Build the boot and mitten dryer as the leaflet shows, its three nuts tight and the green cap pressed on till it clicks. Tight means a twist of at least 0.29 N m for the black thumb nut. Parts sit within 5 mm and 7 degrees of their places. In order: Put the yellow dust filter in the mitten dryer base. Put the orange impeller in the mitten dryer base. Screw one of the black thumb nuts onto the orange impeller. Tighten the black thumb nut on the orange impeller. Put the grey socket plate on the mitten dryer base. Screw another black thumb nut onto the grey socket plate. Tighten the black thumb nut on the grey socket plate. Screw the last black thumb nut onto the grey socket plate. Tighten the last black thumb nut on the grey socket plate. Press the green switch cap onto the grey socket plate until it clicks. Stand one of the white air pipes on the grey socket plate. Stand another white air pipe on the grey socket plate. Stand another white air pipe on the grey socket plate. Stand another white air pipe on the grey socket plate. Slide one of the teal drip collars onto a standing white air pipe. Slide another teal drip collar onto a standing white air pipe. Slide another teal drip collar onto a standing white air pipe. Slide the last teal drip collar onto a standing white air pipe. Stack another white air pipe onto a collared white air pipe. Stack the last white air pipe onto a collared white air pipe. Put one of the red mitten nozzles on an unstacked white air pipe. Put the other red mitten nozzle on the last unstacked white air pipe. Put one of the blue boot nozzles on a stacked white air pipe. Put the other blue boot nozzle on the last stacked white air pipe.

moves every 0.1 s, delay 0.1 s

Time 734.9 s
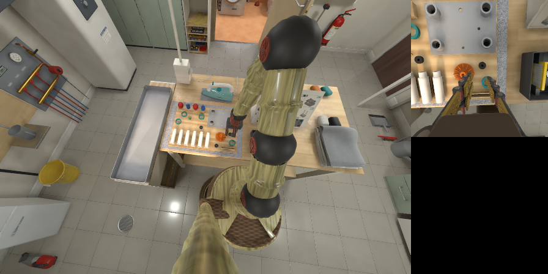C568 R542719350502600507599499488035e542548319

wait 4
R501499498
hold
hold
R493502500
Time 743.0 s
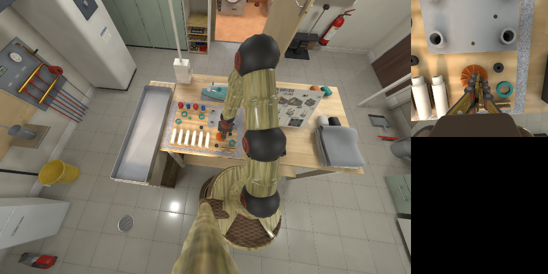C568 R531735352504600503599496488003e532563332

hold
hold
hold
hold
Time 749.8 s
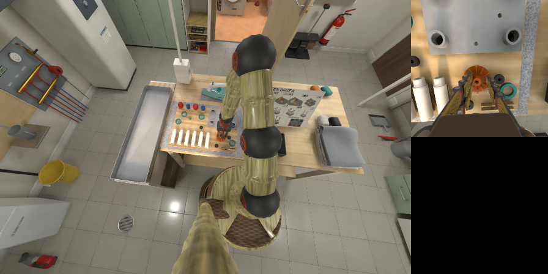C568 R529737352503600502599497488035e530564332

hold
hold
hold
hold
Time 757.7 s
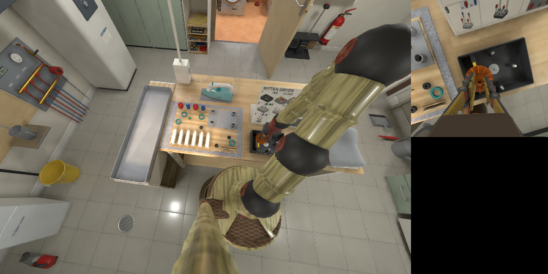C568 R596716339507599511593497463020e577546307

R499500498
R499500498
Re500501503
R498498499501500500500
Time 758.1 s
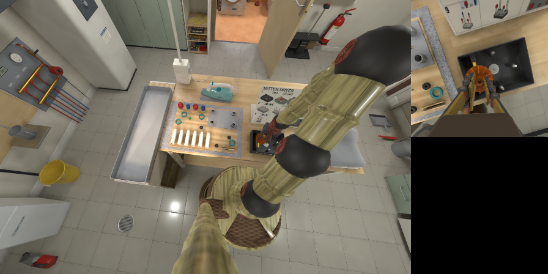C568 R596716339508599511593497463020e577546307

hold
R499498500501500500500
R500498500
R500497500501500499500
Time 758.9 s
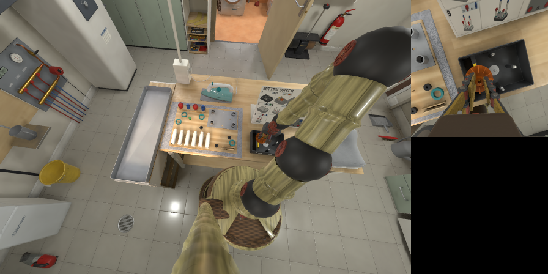C568 R596715340508599513593497463020e577546306

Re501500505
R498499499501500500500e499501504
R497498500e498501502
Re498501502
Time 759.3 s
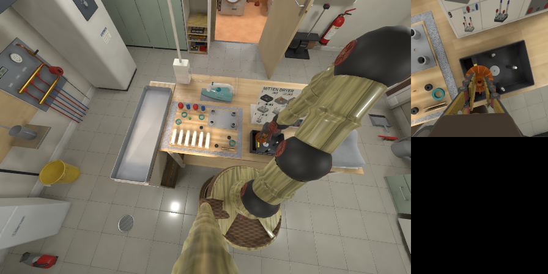C568 R595715340508599514593498463020e576545306

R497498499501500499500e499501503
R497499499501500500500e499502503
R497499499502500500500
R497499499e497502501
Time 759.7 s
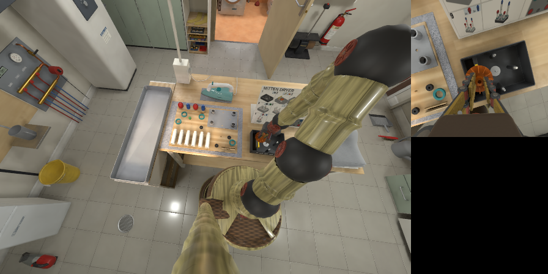C568 R594714341508599515593498463020e575545304

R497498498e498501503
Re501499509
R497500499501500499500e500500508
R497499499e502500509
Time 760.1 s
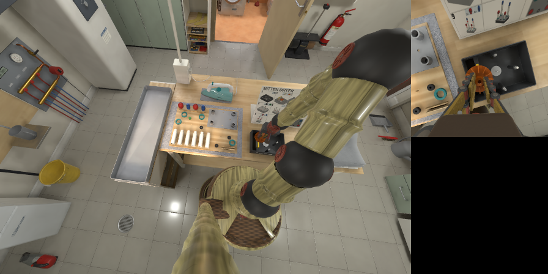C568 R594714341508599515593498463020e575546304

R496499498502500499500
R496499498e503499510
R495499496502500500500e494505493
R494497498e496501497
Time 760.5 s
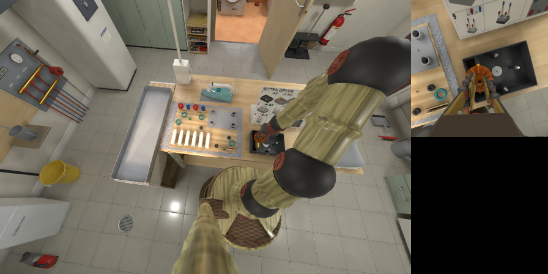C568 R593714341509598517593498463020e572547301

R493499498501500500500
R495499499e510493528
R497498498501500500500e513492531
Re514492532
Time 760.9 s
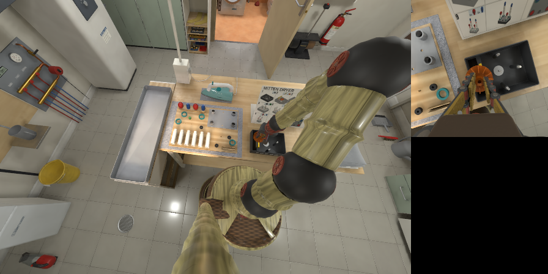C568 R591713341509598518593498463020e571546299

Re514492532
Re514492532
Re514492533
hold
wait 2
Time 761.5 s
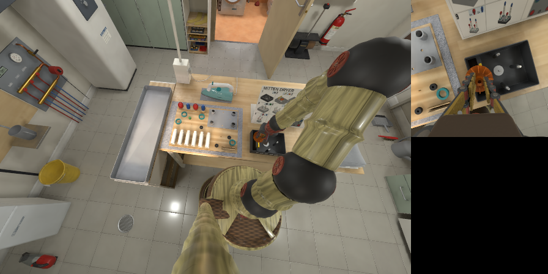C568 R591713341509598518593499463020e570546298

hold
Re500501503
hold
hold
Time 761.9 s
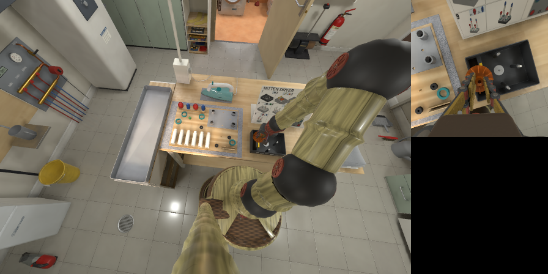C568 R591713341509598518593499463020e570546298

hold
hold
hold
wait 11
R508499498498498500500
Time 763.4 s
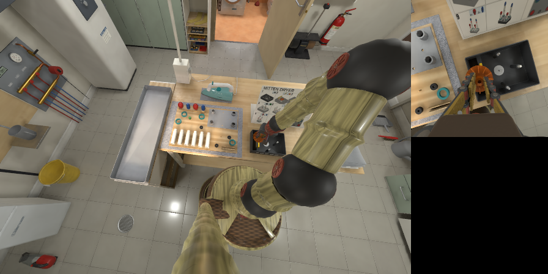C568 R591713341509598519593499463020e570546298

R515500497497496500500
R517500498496496501500
R514501498497497500500
R509502496497497500500
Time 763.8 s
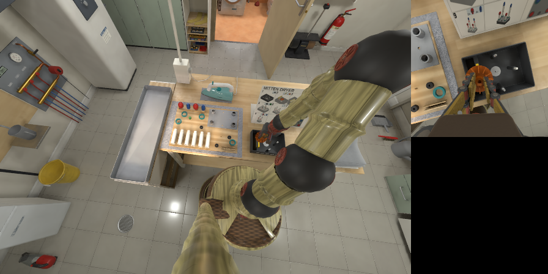C568 R596713341507599515594498467020e577544304

R507502496498497500500
R507501496497497500500
R509500496496497500500e506505505
R509500497496497500500e503506501
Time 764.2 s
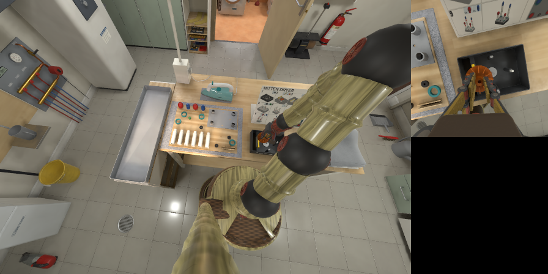C568 R599716339506599513596498471020e581546307

R511500495495496499500
R523493493493494499500
R531498491491491500500
R531500494493492500500
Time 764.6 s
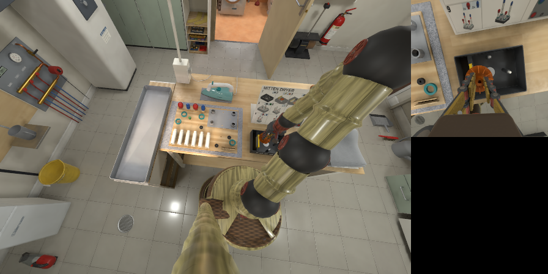C568 R603714339505600508597497476020e582546305

R522501497495495500500
R512499499
R503498499
hold
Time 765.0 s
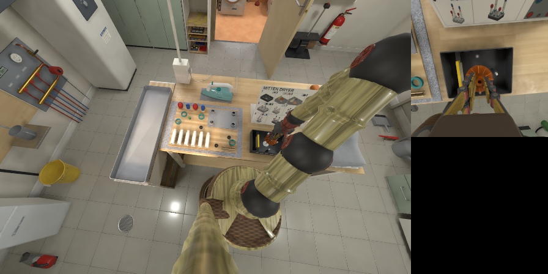C568 R612715338504600501599496484020e586548305

hold
hold
hold
hold
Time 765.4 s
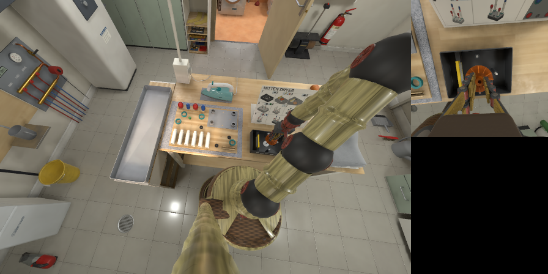C568 R612715338504600501599496484020e587548306

R499498499e499503499
Re497504497
Re496505495
R499497499500499500500e495505494
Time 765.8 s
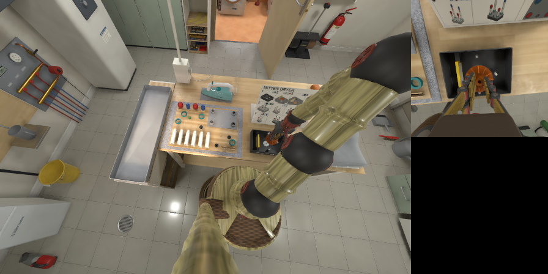C568 R612713337504600501599496484020e586547304

Re495506493
Re494507493
Re493508491
Re492509490
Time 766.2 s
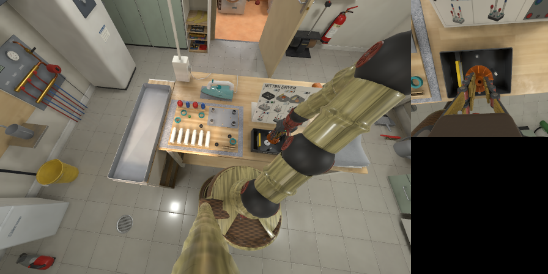C568 R612708338504600501599496485020e584544301

Re491510489
Re490511488
Re490512487
R499498499e490513487
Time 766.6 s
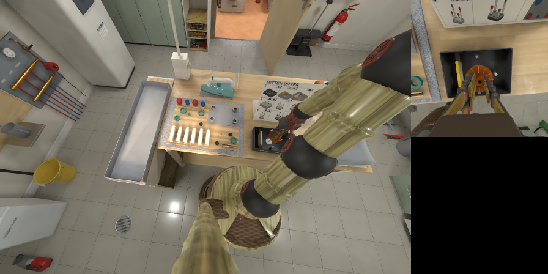C568 R612699338504600501599496485020e579539294

Re490513487
Re490513487
Re491514488
Re491514488
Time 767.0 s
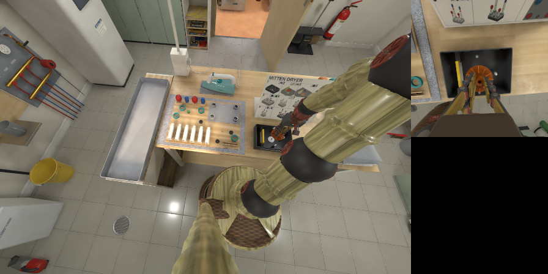C568 R612690338504600501599496485020e575535288

Re491515489
Re491515489
Re492515489
R499499499e492515490
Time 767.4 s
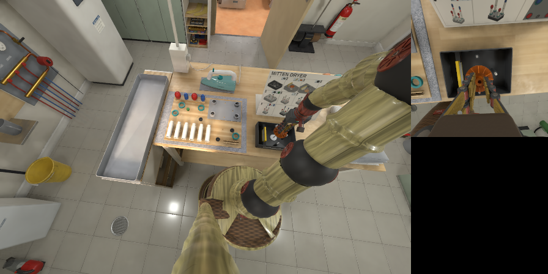C568 R613681338504600501599496485020e571531283

Re492515490
Re493516490
Re492516490
Re493516491
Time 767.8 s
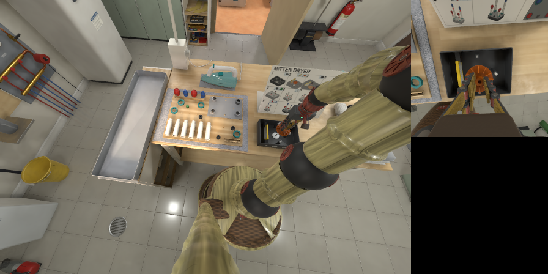C568 R613673338504600501599496485020e567529277

Re494514493
R499499499e496511495
Re498509498
Re499507500
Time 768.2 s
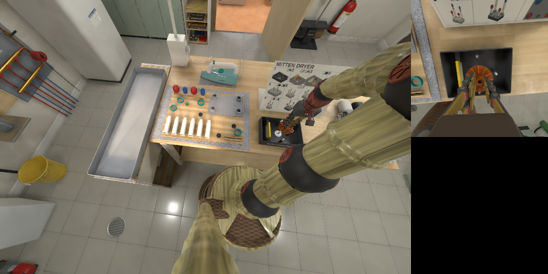C568 R613667338504600501599496485020e565526275

hold
hold
hold
R499509499
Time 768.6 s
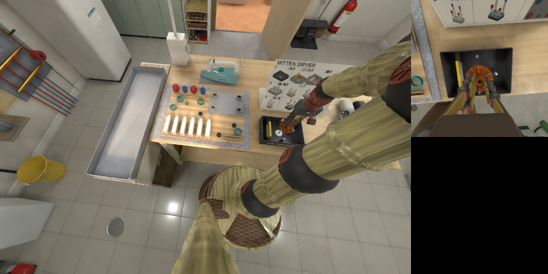C568 R613665338504600501599496485020e564526274

R499519500
R499524500
R499520500
R499512498501501500500
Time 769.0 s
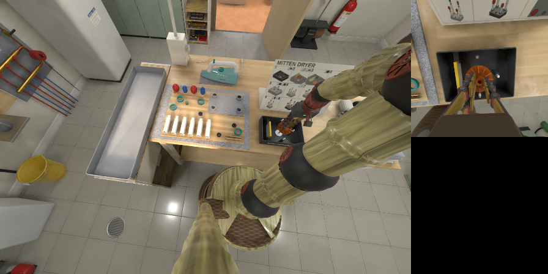C568 R613672339504600501599496485020e567528278

R499505498
R499500499
hold
R499499499
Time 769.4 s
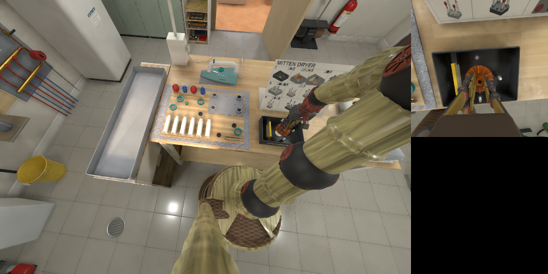C568 R613676338504600501599496484020e569529280

hold
hold
hold
R498503499
R498508499
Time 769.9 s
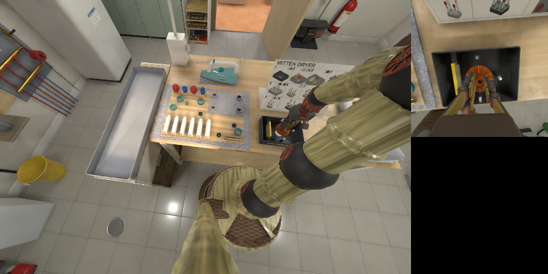C568 R613676338504600501599496484020e569529280

R498510499
R499508499500499500500
hold
hold
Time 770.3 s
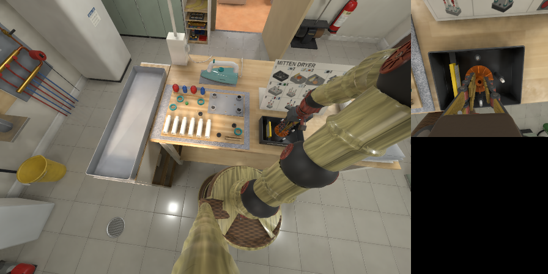C568 R612680338504600501599496485020e571530283

R499498499
hold
hold
hold
R499505499
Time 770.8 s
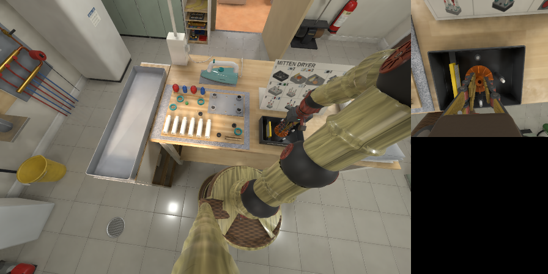C568 R612680338504600501599496485020e571530283

R499512499
R499515499
R499513499
R499510499
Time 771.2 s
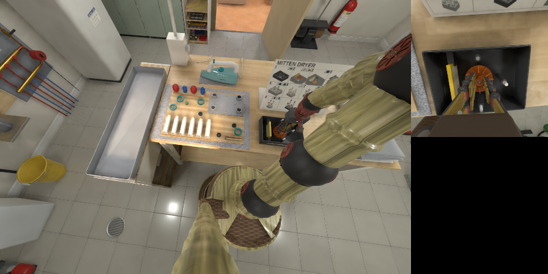C568 R612685338504600501599496485020e573532286

R499508499
hold
R499502499
hold
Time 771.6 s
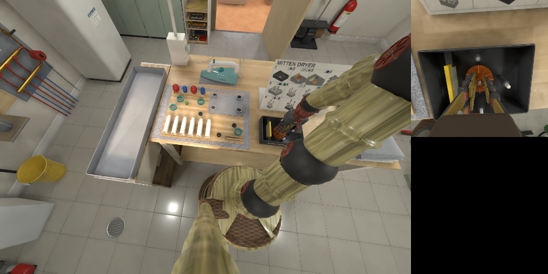C568 R612687339504600501599496485020e574533288

hold
R499500499
R499499499500500500515
hold
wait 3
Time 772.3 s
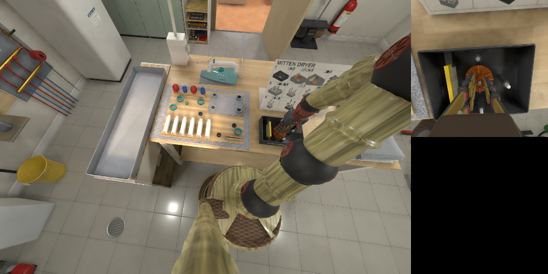C568 R612687338504600501599496485025e574533288

hold
hold
hold
R498488499500500500506
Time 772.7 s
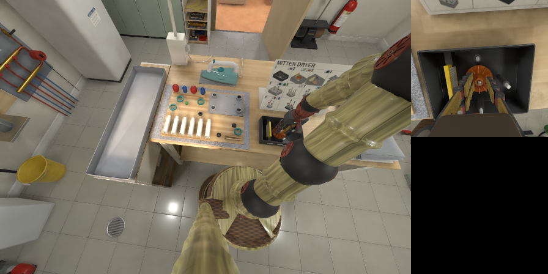C568 R612687338504600501599496485034e574533288

R495478500500499500500
R485470502500496500500
R472472503500492500500
R458477507499487500500
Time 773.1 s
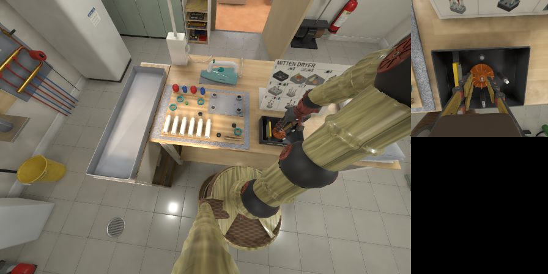C568 R608679339504600501599496488037e570530283

R449483509499484501500
R444489510499483501500
R443493509499483502500
R442495508500483502500
